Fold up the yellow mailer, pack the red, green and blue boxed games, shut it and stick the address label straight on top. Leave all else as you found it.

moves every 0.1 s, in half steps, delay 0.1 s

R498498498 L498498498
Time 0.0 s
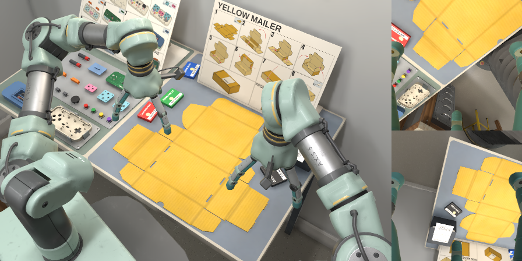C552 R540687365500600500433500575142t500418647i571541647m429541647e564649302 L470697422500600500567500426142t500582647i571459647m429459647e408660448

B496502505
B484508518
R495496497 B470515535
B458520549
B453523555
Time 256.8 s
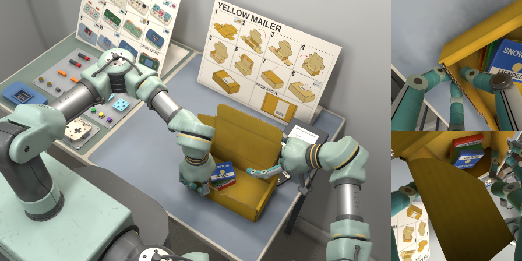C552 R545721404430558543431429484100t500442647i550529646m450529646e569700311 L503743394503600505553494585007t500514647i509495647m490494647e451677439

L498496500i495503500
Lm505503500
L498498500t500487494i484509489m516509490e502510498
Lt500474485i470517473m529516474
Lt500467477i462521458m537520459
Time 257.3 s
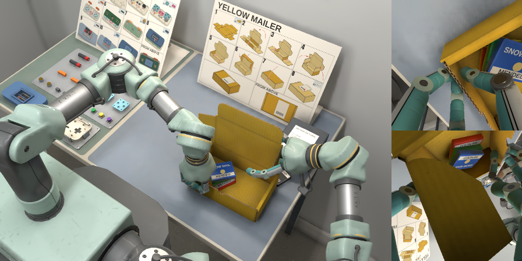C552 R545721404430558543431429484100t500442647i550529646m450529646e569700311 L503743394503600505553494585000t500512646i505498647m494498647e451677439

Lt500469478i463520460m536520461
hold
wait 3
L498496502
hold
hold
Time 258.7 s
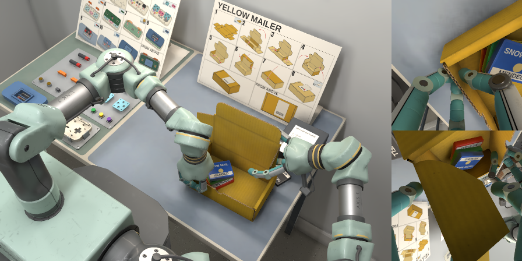C552 R547721403430557543431429484100t500442647i550529646m450529646e570699311 L501743395503600505553495585000t500511646i505498647m495498646e449678441

R510490490 L446498531
R512492490 L450498534
R512492490 L453498537
R512492490 L461496541500502500500
R510490492 L467496546500504500500
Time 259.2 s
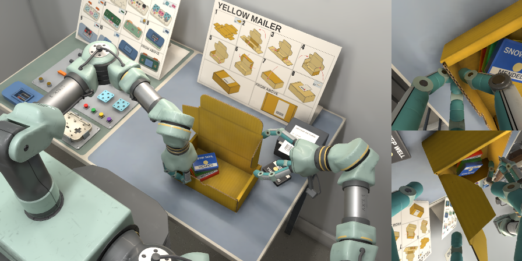C552 R550719401430558543431429484100t500442647i550529646m450529646e570698310 L490743403503600505553494585000t500511646i505498647m495498646e438678448

R506492493 L473496551m535520462
L476496556502504500500
L478496557502504500500
L479496557500506498500
L479498557
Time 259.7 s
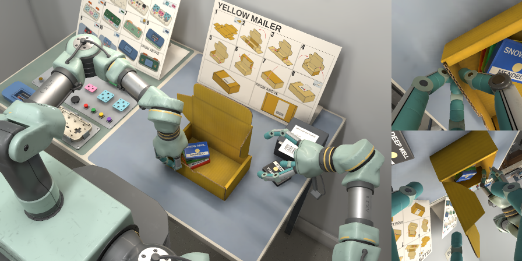C552 R552719400430558543431429484100t500442647i550529646m450529646e570697309 L485743414503600504556495583000t500510645i505498647m495498646e427676454

L480498555500504498500
L486496538
hold
L497496503502500500500
hold
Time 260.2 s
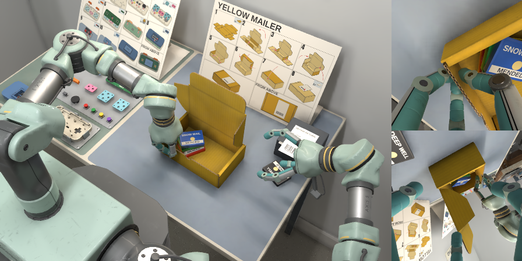C552 R552719400430558543431429484100t500442647i550529646m450529646e570697309 L482743425504600504558495581000t500510645i505498647m495498646e419676457

hold
Rt500504500i496498500m504498500 L497496497t500477485i470517473m529516474
Rt500510500i491495500m505497500 Lt500492496i488507493m511506493
Ri495497500 Lt500501500i501500500m499500500
Rt500502500i496497500m505497500 Lt500502500i502499500m498499500
